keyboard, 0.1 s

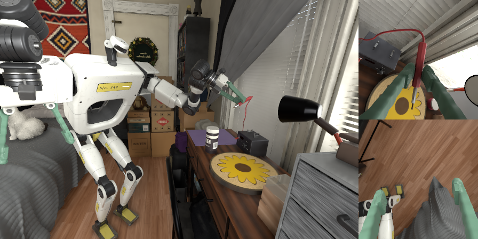R -361 204 388, 0 100 0, -60 0 -80, 124. L 307 134 791, 82 56 -13, 22 -52 -82, 14. Camera 1225, 1 29 96, 100 -3 0

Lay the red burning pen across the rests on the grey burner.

L> a4 r3 w20 k7 q4 l1 x6
